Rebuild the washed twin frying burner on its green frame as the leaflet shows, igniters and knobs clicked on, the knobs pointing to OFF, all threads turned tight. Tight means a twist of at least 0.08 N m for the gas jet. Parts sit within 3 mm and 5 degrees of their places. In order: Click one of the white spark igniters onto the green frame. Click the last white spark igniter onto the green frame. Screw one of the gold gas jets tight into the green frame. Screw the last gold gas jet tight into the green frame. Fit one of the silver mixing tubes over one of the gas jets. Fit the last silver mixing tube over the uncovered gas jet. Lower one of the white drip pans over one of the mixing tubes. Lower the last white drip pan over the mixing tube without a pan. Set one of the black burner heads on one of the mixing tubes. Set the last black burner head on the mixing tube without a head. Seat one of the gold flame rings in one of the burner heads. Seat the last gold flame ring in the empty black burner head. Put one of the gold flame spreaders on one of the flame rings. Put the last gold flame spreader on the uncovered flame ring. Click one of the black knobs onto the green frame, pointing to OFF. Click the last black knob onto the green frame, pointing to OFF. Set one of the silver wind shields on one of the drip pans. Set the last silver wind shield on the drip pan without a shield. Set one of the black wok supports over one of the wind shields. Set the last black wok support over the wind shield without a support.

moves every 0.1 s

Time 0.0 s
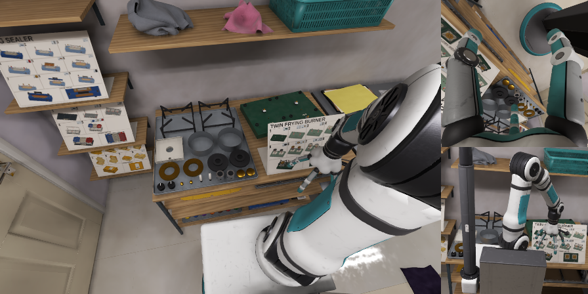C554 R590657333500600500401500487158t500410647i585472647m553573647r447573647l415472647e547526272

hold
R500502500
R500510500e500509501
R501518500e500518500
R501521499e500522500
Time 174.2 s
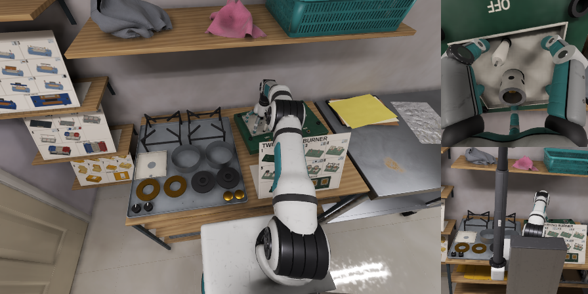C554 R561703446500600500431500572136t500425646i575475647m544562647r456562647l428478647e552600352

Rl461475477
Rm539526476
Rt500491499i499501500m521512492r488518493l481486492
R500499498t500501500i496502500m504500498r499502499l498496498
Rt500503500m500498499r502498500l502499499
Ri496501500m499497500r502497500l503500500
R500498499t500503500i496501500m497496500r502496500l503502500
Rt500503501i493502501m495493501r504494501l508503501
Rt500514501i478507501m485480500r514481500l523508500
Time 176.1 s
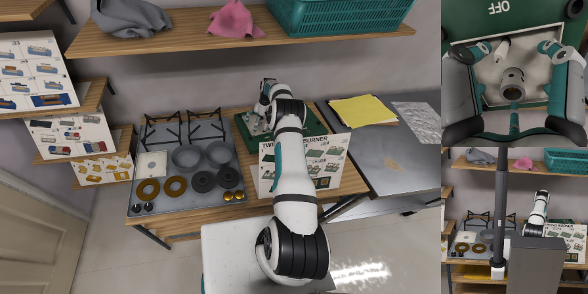C554 R561700446500600500431500573126t500429647i568478647m542557647r458557647l433478647e552598352

R498471498
R495464497
R490459494
R484460491500501500500
R472471487
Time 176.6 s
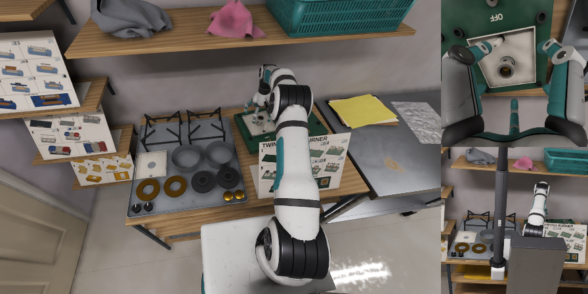C554 R555681443500600501432499573126t500429647i567478647m541557647r458557647l433478647e549583348

R463484483500501500500
R456494480
R454498479499501500500
R453500478499502500500
R453500479
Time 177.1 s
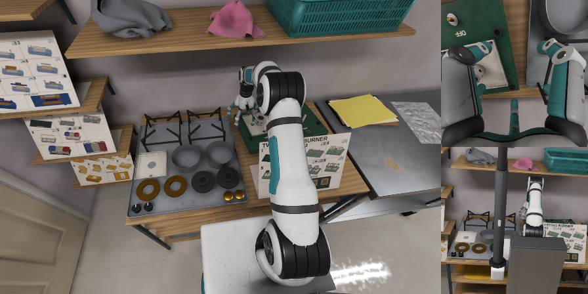C554 R530679433500600500434500575126t500429647i567478647m541557647r458557647l433478647e538570342

R453500479500501500500
R454500478
R454499479500501501500
R454500479500502501500
R453500479
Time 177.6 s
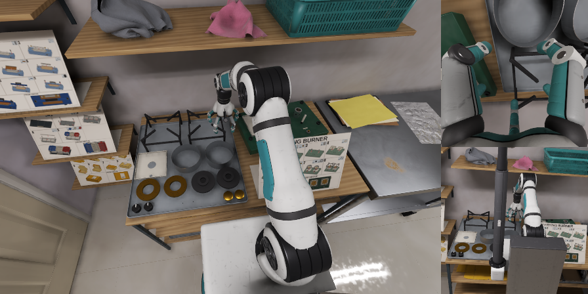C554 R503679421500600500436500577126t500429647i567478647m541557647r458557647l433478647e526564337

R453500478499501500500
R454499479500501501500
R455499479500501501500
R454500479500502501500
R454500479
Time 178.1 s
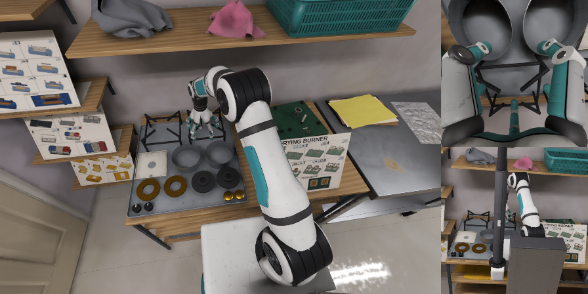C554 R476680410500600500438500578126t500429647i567478647m541557647r458557647l433478647e514563332

R454500479500501500500
R454500479500501500500
R454500479500501501500
R454499479500502501500
R454500478
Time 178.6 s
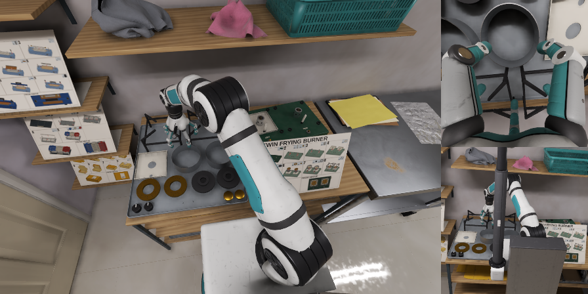C554 R450680399500600500440500580126t500429647i567478647m541557647r458557647l433478647e502565327

R454500478499501500500
R454499479
R454500479500501501500
R454500479501502501500
R455500479
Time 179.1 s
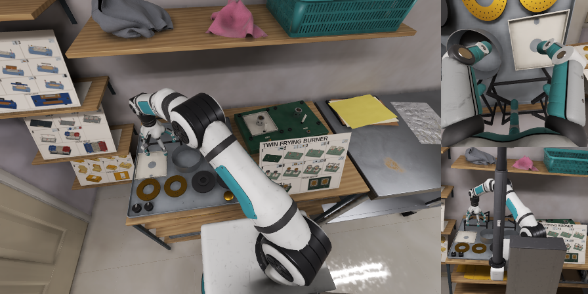C554 R424681388501600500442500581126t500429647i567478647m541557647r458557647l433478647e490573322

R458503481500501501500
R464506483
R473507486
R481506490500501500500
R491502495
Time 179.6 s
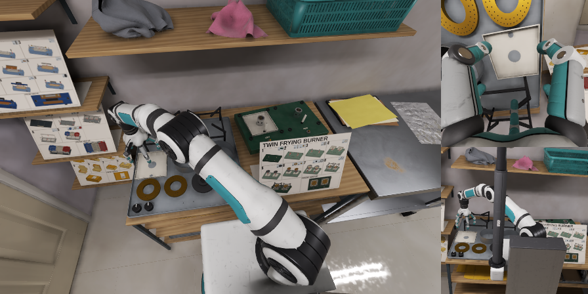C554 R407684381501600500443501582126t500429647i567478647m541557647r458557647l433478647e481584319

R499500498500500501500
hold
hold
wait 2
R502498500
hold
